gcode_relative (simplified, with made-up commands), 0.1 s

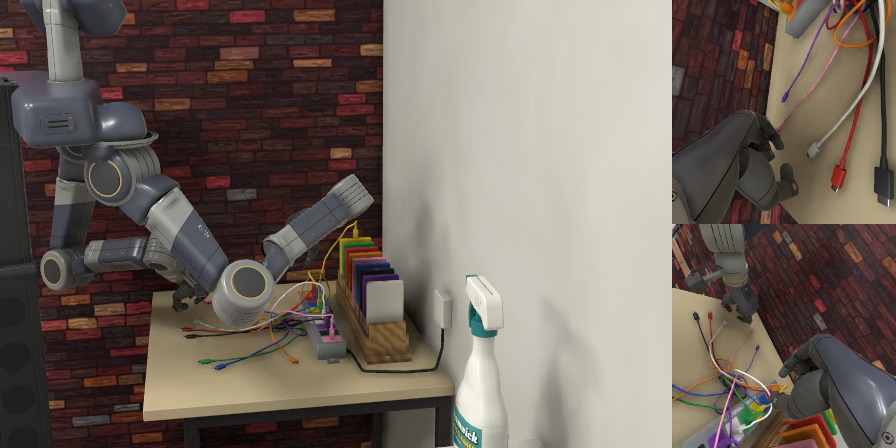R 462 -104 189, 12 37 -92, -34 89 31, 11, tips 15 29 125, 16 65 125, 6 44 74, -10 40 66, -21 39 59. L 276 121 33, -12 47 -87, -91 -40 -9, 10, tips 17 -29 106, 18 -65 108, 6 -43 74, -10 -40 66, -21 -39 60. Base. Camera -228 -1751 739, 41 88 -26, 91 -42 -1

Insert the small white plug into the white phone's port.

T1 G91 G1 X0.0 Y0.0 Z0.0 A0.0 B0.0 C0.0 S10.2
T2 G91 G1 X2.9 Y-5.4 Z-10.2 A0.0 B0.0 C0.0 S10.2
